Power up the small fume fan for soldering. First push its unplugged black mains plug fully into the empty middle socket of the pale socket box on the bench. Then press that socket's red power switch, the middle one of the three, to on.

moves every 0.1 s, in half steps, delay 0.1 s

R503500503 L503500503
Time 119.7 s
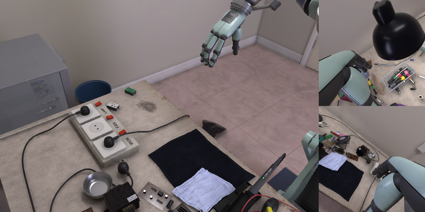C540 R551598434500600500420500440096t515488623i521606624m504606625r487607622e610545525 L628598257500600499579500561096t515512623i521394624m504394625r487393622e727579273

hold
Ri501500500r500489501
R501498504i502500500m501500500r500458494
Ri502500500m502500500r502437467
Rm502500500r503451448
Rr502480459
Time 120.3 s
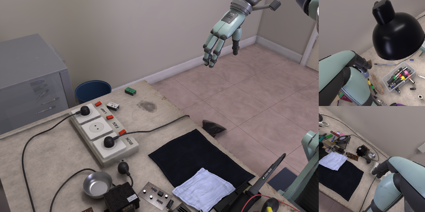C540 R551598434500600500420500440096t515488623i523605624m505606625r488560612e610545525 L628598257500600499579500561096t515512623i521394624m504394625r487393622e727579273

Rr501497481
Rr500499493
Ri500498501r500500494
R498502500t500504501i500493501m500496500r500501496
R489506493498500500500t500507501i500490501m500493500
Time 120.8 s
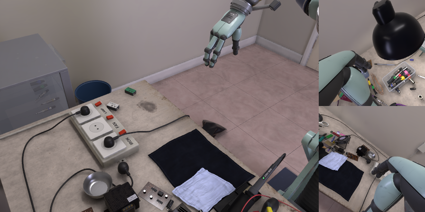C540 R551598434500600500420500440096t515488623i523605624m506606625r490539568e610545525 L628598257500600499579500561096t515512623i521394624m504394625r487393622e727579273

R472516481496498499500t500509501i501489500m500490500
R450526466492496498500t500510500i501490500m500490500
R435536452490496498500t500510500i500496500m500489500
R427540444490496500500t500505500i500496500m500495500
R423542441490496500500t500505500i500497500m500495500
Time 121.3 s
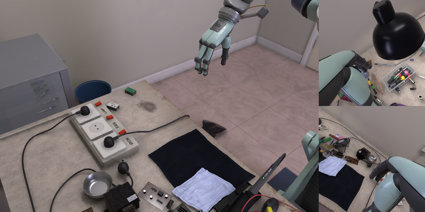C540 R541604426502600495422498438075t515501624i524590626m506592625r490540566e596551521 L628598257500600499579500561096t515512623i521394624m504394625r487393622e728579273

R421544441488496499500t500506500i500499500m500498500
R421544441488496499500t500518499i499494500m500492499r500500498
R421544441488496499500t500501500i500499500m500498500r500499500
R419544440490496500500r500500501
R419544440490496498500r500500501 L502498500
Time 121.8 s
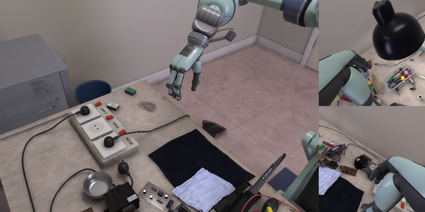C540 R520616410504599485424494435055t515515624i523584626m506584625r490540565e576573508 L628598257500600499579500561096t515512623i521394624m504394625r487393622e728579273

R421542441488496499500
R422540439488496499500e450576398
R422542439490496500500e455564393
R422544439490496500500
R423548441489498502500
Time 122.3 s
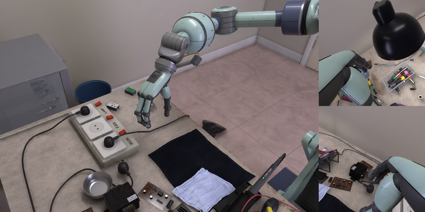C540 R498628393508597476426490433064t515507624i524586626m506586625r490540566e563592488 L628598257500600499579500561096t515512623i521394624m504394625r487393622e727579273

R425554444491498502500
R436558450494498501500
R446558457496498501500
R464548471
R479530483497500503500
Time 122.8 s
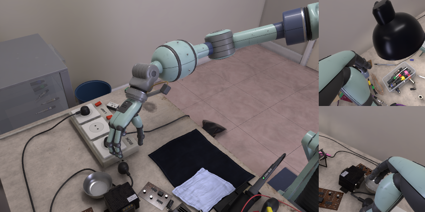C540 R479644379510595470428487432064t515507624i524586626m506586625r490540566e557602462 L628598257500600499579500561096t515512623i521394624m504394625r487393622e728579273

R491512494
R500500500500502502500
hold
hold
R503496503
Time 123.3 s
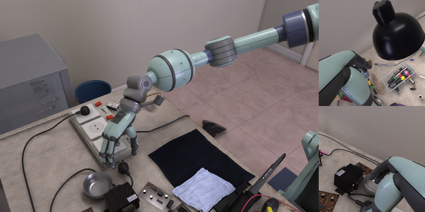C540 R476649376510595469428485433064t515507624i524586626m506586625r490540566e557603455 L628598257500600499579500561096t515512623i521394624m504394625r487393622e728579273

hold
R503498503t500503500i500498500m500498500
R503508507t500506500i500496500m500495500
R499520512i500496500
R499538514t500505500i500495500m500495500
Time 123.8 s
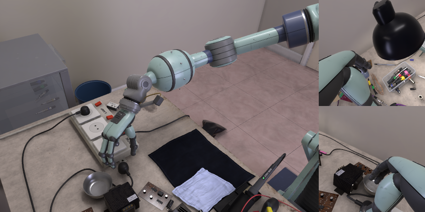C540 R475649376509595469428485432060t515510624i524584626m506584625r490540566e557604455 L628598257500600499579500561096t515512623i521394624m504394625r487393622e728579273

R501548513498500502500t500504500i500495500m500495500
R504544509t500504500i500495500m500495500
R507528506t500504500i500495500m500495500
R505510503t500504500i500495500m500495500
Rt500504500i500494500m500495500
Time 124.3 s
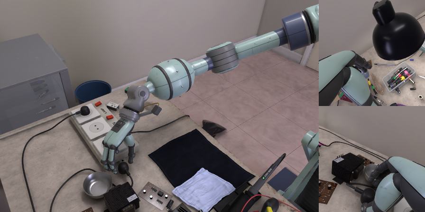C540 R474660378509594469428484432045t515517624i524577626m506576625r490540566e558607452 L628598257500600499579500561096t515512623i521394624m504394625r487393622e728579273

Rt500504500i500494500m500495500
Rt500504500i500494500m500495500
Rt500504500i500494500m500495500
Rt500504500i500494500m500495500
Rt500501500i500494500m500495500
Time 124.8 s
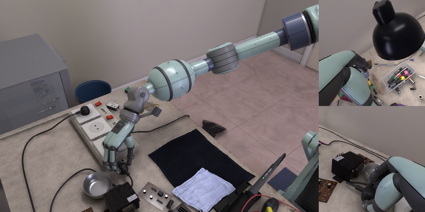C540 R474661378509595469428484432031t515522624i524567626m506568625r490540566e558608451 L628598257500600499579500561096t515512623i521394624m504394625r487393622e728579273

Rt500502499i500498499m500499499
R507496504t501517496i499493497m500494497r500500498
Rt502530491i498488496m500489495r500500497
Rt504536487i497483495m500485494r500500497
Ri497483494m499485493r500500497
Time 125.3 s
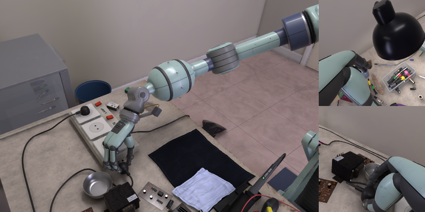C540 R474661378509595469428484432026t515524624i524565625m506565625r490540564e559608451 L628598257500600499579500561096t515512623i521394624m504394625r487393622e728579273

Ri497481493m499482492r500500497
Rr500500497
R507496504r500500497
R507494504
Rr500501497
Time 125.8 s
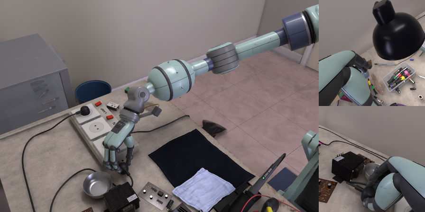C540 R474661378509595469428484432025t515525624i524564625m506565625r490540559e559608451 L628598257500600499579500561096t515512623i521394624m504394625r487393622e728579273

hold
hold
R505484505500504500500t504534486r500501499
R502470509500508500500
R499446514500514500500
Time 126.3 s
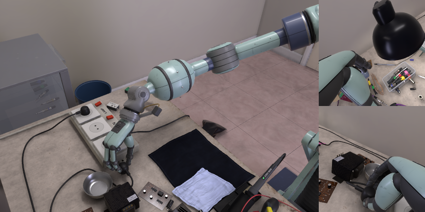C540 R474660378509595469427485433025t515525624i524564625m506565625r490541556e558607452 L628598257500600499579500561096t515512623i521394624m504394625r487393622e728579273

R496428519498520500500e488472516
R492422525498528500500
R487428530498534500500
R485448531498536500500
R484472533498538500500
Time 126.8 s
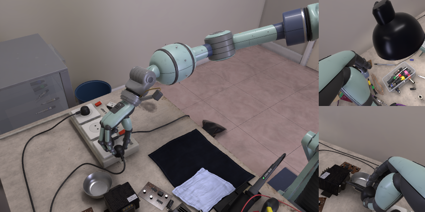C540 R471644383502594467415484450024t515526624i524564625m506565625r490542556e557601464 L628598257500600499579500561096t515512623i521394624m504394625r487393622e727579273

R486488534498538498500
R484496535498540498500
R484498535498540500500
R484498535498538500500
R484498535498538498500
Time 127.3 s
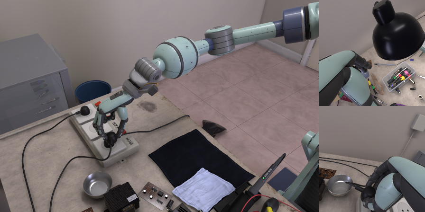C540 R465640392491594467403485482024t515526624i524564625m506565625r490542556e558600469 L628598257500600499579500561096t515512623i521394624m504394625r487393622e727579273

R484498535498540498500
R484498533500540500500
R484498533500538500500
R484498533500538500500
R484498535498538500500
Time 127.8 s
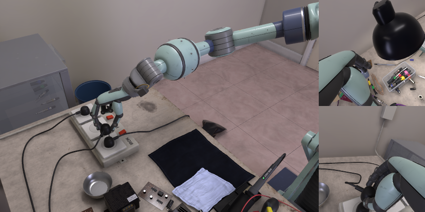C540 R460640401481594471403486517024t515526624i524564625m506565625r490542556e558601467 L628598257500600499579500561096t515512623i521394624m504394625r487393622e727579273

R484498533498538500500
R482498533500538500500e489494442
R482498533500540500500e488490438
R484496535500540500500
R486498536498538498500
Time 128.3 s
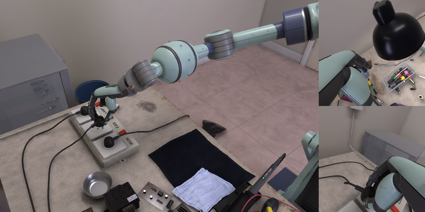C540 R454640410472594478415487550024t515526624i524564625m506565625r490542556e556600461 L628598257500600499579500561096t515512623i521394624m504394625r487393622e728579273

R484500533498536500500
R487516532500534500500
R489530528500528500500
R497534520500516500500
R503526513
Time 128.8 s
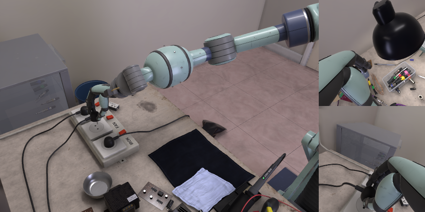C540 R449644418468594487434488575024t515526624i524564625m506565625r490542556e555599450 L628598257500600499579500561096t515512623i521394624m504394625r487393622e728579273

R506514508
hold
hold
hold
R508502502502502500500
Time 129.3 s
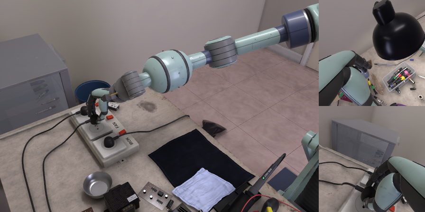C540 R448648419468594488436488576024t515526624i524564625m506565625r490542556e555600448 L628598257500600499579500561096t515512623i521394624m504394625r487393622e728579273

R510506502502504500500
R510508502
R509508504
R507510504
R507512504
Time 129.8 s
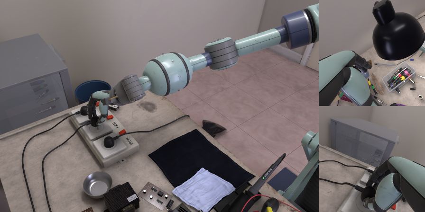C540 R448650419467594489437487577024t515526624i524564625m506565625r490542556e555600446 L628598257500600499579500561096t515512623i521394624m504394625r487393622e727579273

R510516502
R512520503
R511524505
R509524504
R511526505
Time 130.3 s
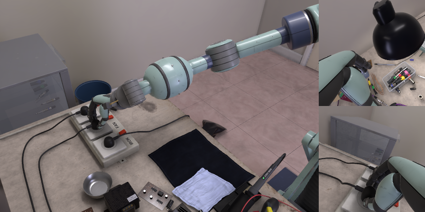C540 R448654419467594489437487577025t515526624i524564625m506565625r490542556e556602444 L628598257500600499579500561096t515512623i521394624m504394625r487393622e727579273

R511528505
hold
hold
R509512504
R509504504
R509498504
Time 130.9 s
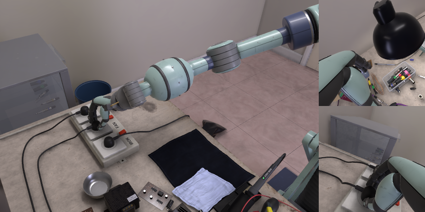C540 R448655419467594489437487577025t515526624i524564625m506565625r490542556e556602443 L629598257500600499579500561096t515512623i521394624m504394625r487393622e727579273

R509490504
hold
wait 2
Rt502518495i499491497m500491496r500501500
Rt500499500i500499500m500499500r500500501
Ri500501500m500501500r500499500
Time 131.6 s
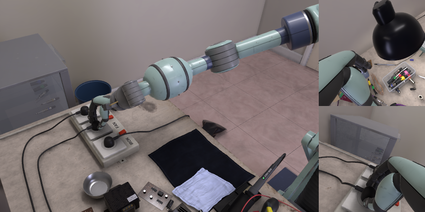C540 R448655419467594489437487577025t515525624i524564625m506565625r490542556e556602444 L628598257500600499579500561096t515512623i521394624m504394625r487393622e727579273

R510492502
Rt501500500i500501500m500502500r500500499
Ri500501500
Rt500496500i500505500m500505500r500500501
Rt500494500i500508500m500508500r500499505
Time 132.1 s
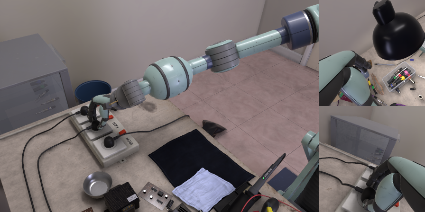C540 R448654419467594489437487577029t515523624i524566626m506567626r490542556e556602444 L628598257500600499579500561096t515512623i521394624m504394625r487393622e728579273

Rt500492500i500511500m500510500r500499505
Rt500491500i499511500m500510500r500499506
Rt500491501i499511500m500510500r500499505
Rt500492501i500508500m500508500r500500504
Rt500495500r500500503
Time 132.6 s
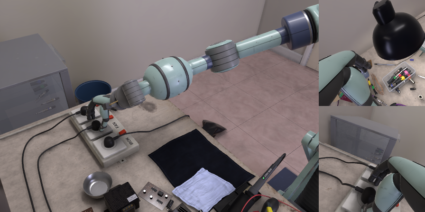C540 R448654419467594489437487577055t515512624i524581626m506581626r490540563e556602444 L628598257500600499579500561096t515512623i521394624m504394625r487393622e728579273

hold
hold
hold
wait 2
R509492506
R510482509
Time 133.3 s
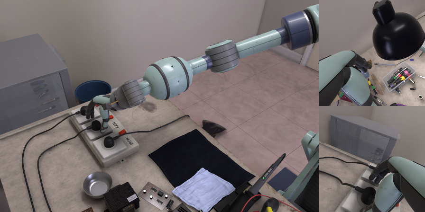C540 R448654419467594489437487577064t515507624i524586626m506586626r490540566e556602444 L628598257500600499579500561096t515512623i521394624m504394625r487393622e728579273

R510472519502500500500
R510466535507502497500
R509474549512504494500
R509490558514506491500
R511504560517506489500
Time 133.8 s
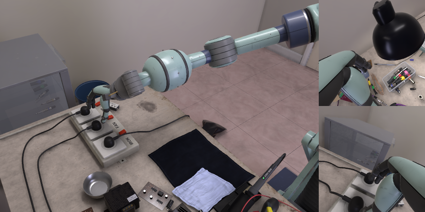C540 R449648427470595495438484577064t515507624i524586626m506586626r490540566e555600449 L628598257500600499579500561096t515512623i521394624m504394625r487393622e727579273

R511506558517506489500
R513506550512504491500
R512504536510504494500
R513502524
hold
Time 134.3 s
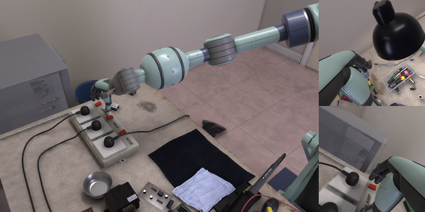C540 R450651439477597508440479577064t515507624i524586626m506586626r490540566e555599449 L628598257500600499579500561096t515512623i521394624m504394625r487393622e727579273

R511498507500500500500
hold
hold
R512502503
R512510503
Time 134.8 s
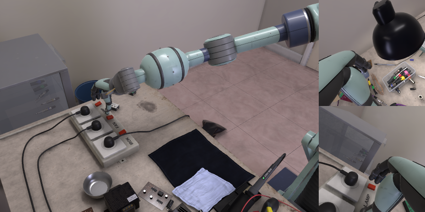C540 R450651440478597509440479577064t515507624i524586626m506586626r490540566e555599449 L628598257500600499579500561096t515512623i521394624m504394625r487393622e727579273

R510516502
R508516502
R510510500500502500500
R514504501500502498500
hold
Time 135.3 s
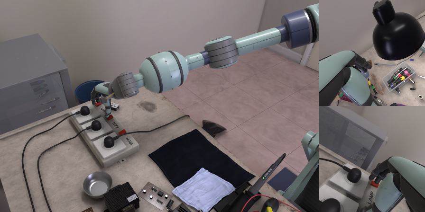C540 R449655439478597509441480578064t515507624i524586626m506586626r490540566e555599445 L628598257500600499579500561096t515512623i521394624m504394625r487393622e727579273

hold
Rt501500500
hold
hold
hold
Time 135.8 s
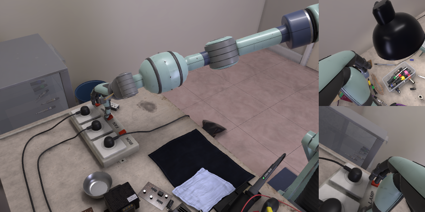C540 R449655439479597509440480578063t515508624i524586626m506586626r490540566e554598443 L628598257500600499579500561096t515512623i521394624m504394625r487393622e727579273

hold
Rt501499501
hold
Rt500499500
hold
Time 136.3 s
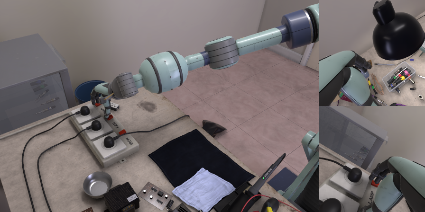C540 R449655439479597509440480578063t515508625i524586626m506586626r490540566e554598443 L628598257500600499579500561096t515512623i521394624m504394625r487393622e727579273

R515492506
R515482506500498502500
R518464504
R519448504
R527436500e496484516
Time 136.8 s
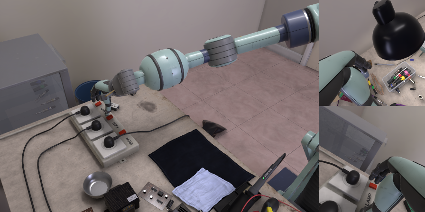C540 R450650439478597509440480577064t515507624i524586626m506586626r490540566e555599448 L628598257500600499579500561096t515512623i521394624m504394625r487393622e727579273

R537432498e498486526
R542436497e499488522
R539444499
R531458499
R523472499500500500500
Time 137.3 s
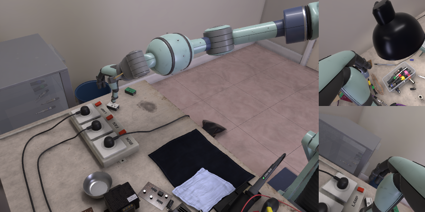C540 R458635438478597509440479577064t515507624i524586626m506586626r490540566e555596462 L628598257500600499579500561096t515512623i521394624m504394625r487393622e727579273

R514486501
hold
hold
R503498503
hold
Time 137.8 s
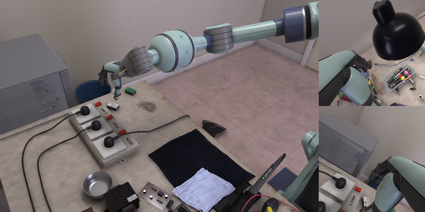C540 R460632438478597509440479577064t515507624i524586626m506586626r490540566e556596464 L628598257500600499579500561096t515512623i521394624m504394625r487393622e727579273

hold
hold
hold
hold
hold
